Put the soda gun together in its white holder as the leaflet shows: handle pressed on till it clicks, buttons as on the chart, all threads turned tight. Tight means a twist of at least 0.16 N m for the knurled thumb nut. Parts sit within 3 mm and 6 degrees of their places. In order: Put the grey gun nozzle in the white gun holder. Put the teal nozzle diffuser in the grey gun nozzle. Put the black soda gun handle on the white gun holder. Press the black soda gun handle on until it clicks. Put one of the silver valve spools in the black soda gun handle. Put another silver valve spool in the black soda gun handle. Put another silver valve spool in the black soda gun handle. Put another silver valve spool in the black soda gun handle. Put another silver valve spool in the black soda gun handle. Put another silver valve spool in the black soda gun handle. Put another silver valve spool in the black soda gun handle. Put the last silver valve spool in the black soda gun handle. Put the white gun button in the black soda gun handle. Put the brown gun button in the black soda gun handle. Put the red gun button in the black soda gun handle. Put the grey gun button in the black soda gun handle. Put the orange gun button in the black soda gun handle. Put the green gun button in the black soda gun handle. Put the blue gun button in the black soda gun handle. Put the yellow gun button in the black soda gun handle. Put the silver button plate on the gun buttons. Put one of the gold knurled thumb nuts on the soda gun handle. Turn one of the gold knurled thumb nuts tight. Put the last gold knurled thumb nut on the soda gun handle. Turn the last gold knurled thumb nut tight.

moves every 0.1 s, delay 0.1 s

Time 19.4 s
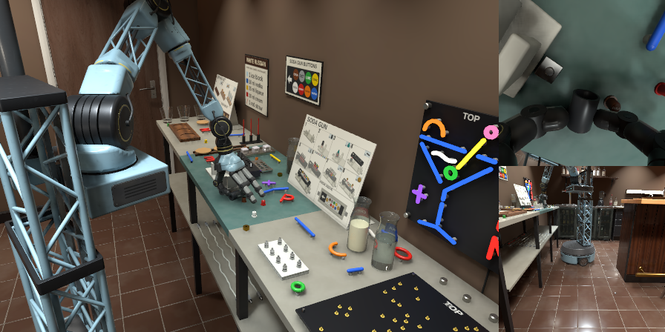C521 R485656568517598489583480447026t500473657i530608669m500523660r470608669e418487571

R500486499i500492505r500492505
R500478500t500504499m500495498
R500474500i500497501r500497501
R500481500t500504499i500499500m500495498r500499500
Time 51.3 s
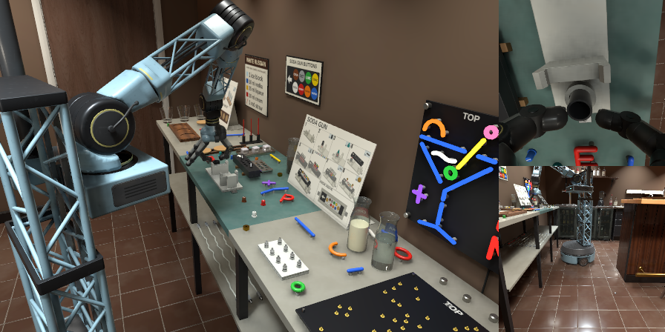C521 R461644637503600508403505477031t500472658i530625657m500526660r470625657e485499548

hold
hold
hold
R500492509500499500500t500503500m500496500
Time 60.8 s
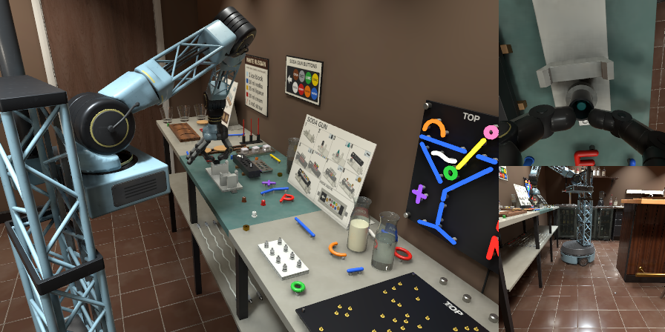C521 R462645638500600500403500477013t500481658i530624658m500517660r470623658e487505550

R500478499i500501499
R500480499r500501499e501491493
R500488500r500501500
hold
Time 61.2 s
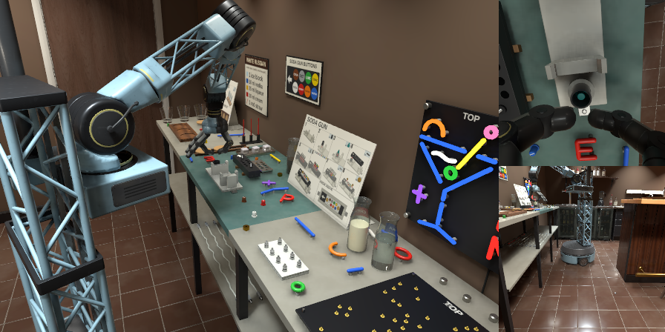C521 R462638638500600500403500477013t500481658i530624657m500517660r470626656e487501547

hold
hold
Rt500498502i500499501m500502502r500499501
Rt500487512i500493506m500514511r500492506
Rt500461521i500481514m500539520r500481514
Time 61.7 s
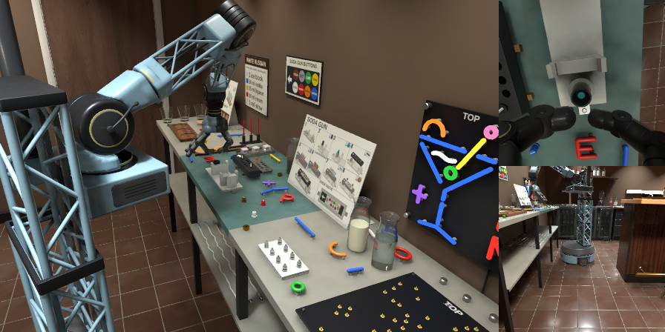C521 R462638638500600500403500477015t500480659i530624657m500518661r470624657e487501547

Rt500439518i500472518m500561517r500477516
Rt500443508i500473516m500557507r500474515
Rt500459498m500535498
Rt500479495m500516496
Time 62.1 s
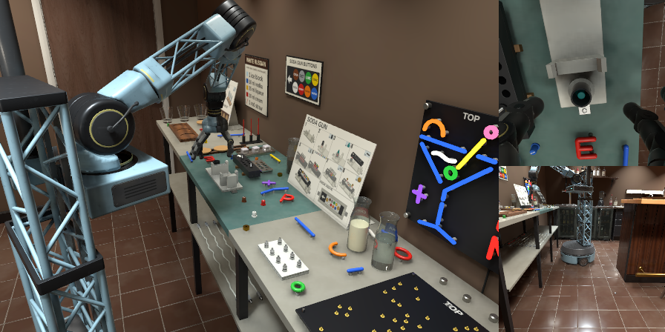C521 R461638638500600500403500477136t500422680i530596676m500581681r470598675e487501547

Ri500497501
Rm500503499
R503497500t500500499i500497500m500498500r500496500
R511491499500499500500t500505499i500494500m500494500r500493500
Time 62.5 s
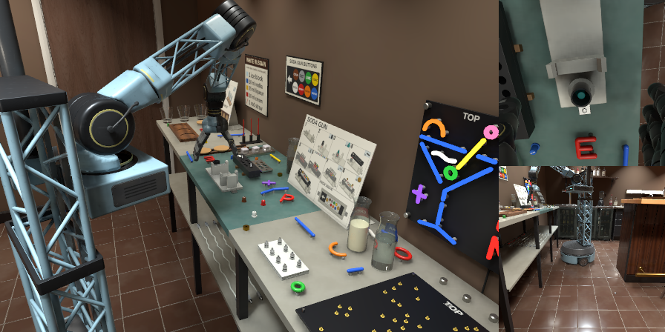C521 R462638638500600500403500477152t500409676i530590678m500590678r470591678e487501547

R521487499500498500500t500508500i500491500m500491500r500491500
R532489498500496500500t500510499i500490499m500490499r500490499
R541495498500495500500t500510499i500490499m500490499r500490499
R549499498500493500500t500509500i500490500m500490500r500490500
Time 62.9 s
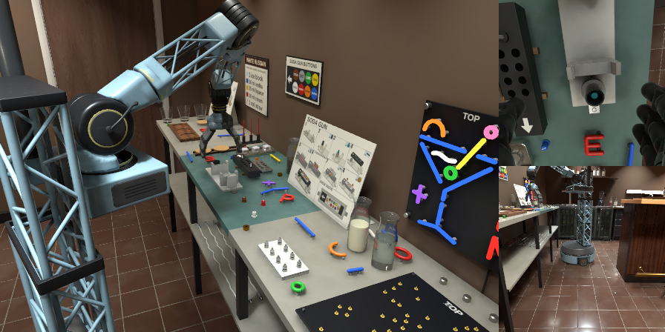C521 R474633638500600500404500472134t500420676i530577678m500577678r470577678e492501542

R552501499500493500500t500507500i500490500m500489500r500490500
R547504499500494500500t500506500i500489500m500489500r500489500
R537508499500496500500t500506500i500488500m500488500r500489500e515516492
R525512499500497499500t500507500i500488500m500489500r500489500e511515496
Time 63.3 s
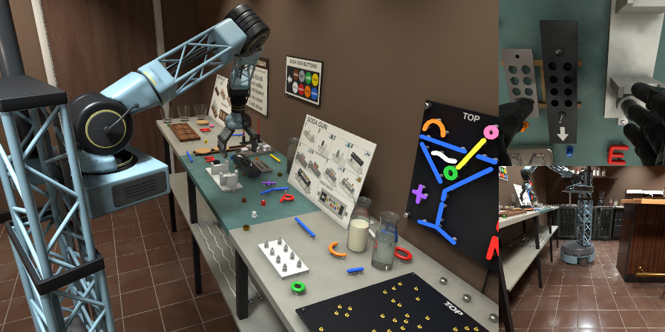C521 R491635637500600499407499464115t500427676i530566678m500566678r470566678e499507538

R514512499t500508500i500489500m500489500r500489500
R506507500t500509500i500489500m500489500r500488500
Rt500510499i500489500m500489500r500489500
Rt500510499i500495500m500495500r500495500
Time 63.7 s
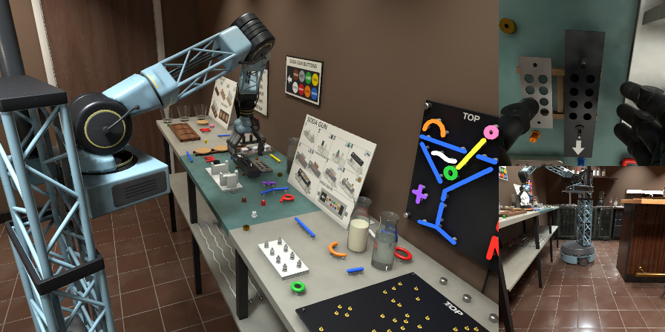C521 R496638638500600499407500462094t500435676i530552678m500552678r470552678e501510538

Rt500510500i500496500m500496500r500496500
Rt500510500
Rt500499500i500499500m500499500r500499500
Rt500502500i500497500m500497500r500497500
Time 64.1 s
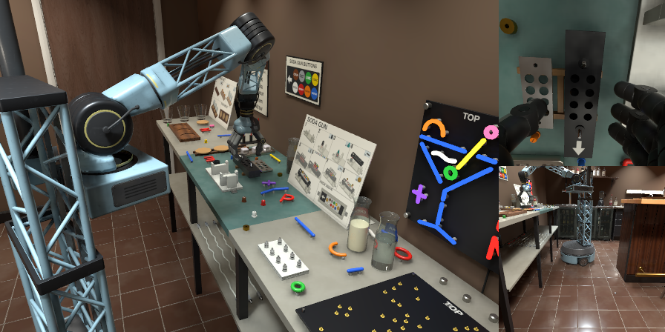C521 R496638637500600500407500463078t500446676i530547678m500547678r470547678e501510538

Rt500502500i500499500m500499500r500499500
Rt500505500
Rt500505500
Rt500501500r500499500
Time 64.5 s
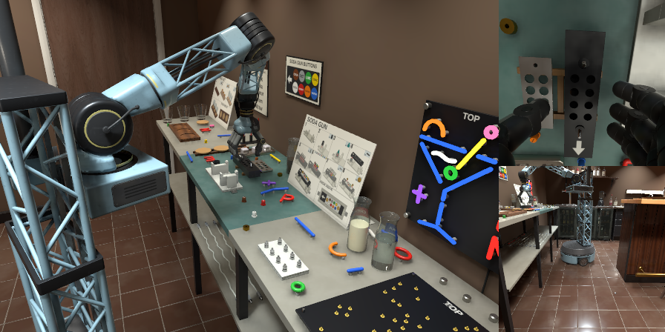C521 R496638637500600500407500463074t500449676i530546678m500546678r470546678e501510538

Rt500504500i500498500m500498500r500498500
Rt500502500i500501500m500501500r500501500
Rr500501500
R500501500t500501500i500501500m500501500
R500503499
R500505499
R500506499
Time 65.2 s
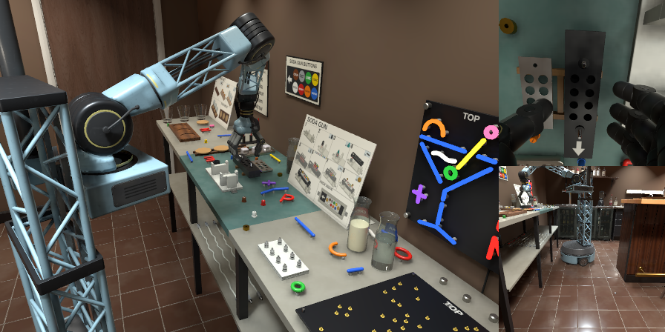C521 R496639637500600500407500463072t500451676i530547678m500546678r470546678e501511538

R500506500
R500506500
R500506500
R500506499
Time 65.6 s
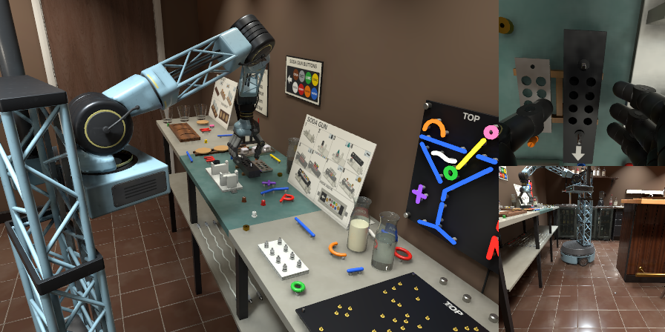C521 R496642637500600500407500463072t500451676i530547678m500546678r470546678e501512539

R500505499
R500505500
R500506500
R500506500
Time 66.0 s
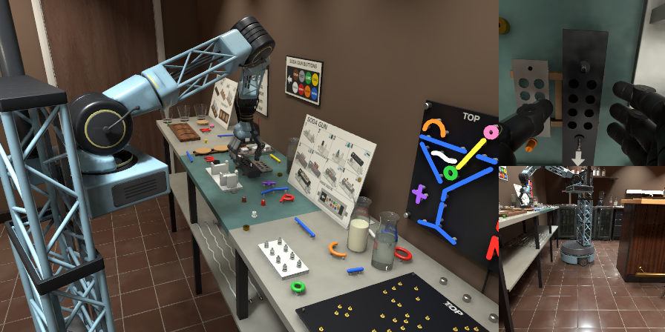C521 R497644637500600500407500463072t500451676i530547678m500546678r470546678e501514539

R500506500
R500506500
R499506500
R500506500
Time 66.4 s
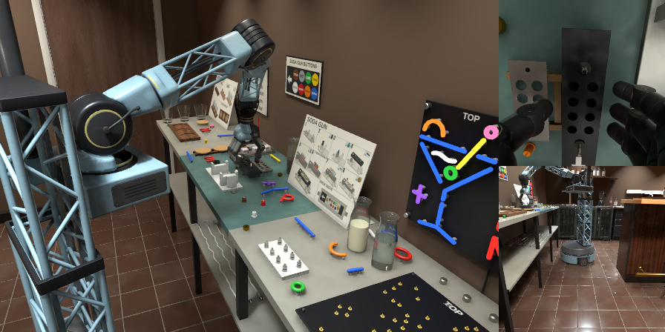C521 R497647637500600499407500463072t500451676i530547678m500546678r470546678e501515540

R500505499
R500506499
R500506500
R500506500
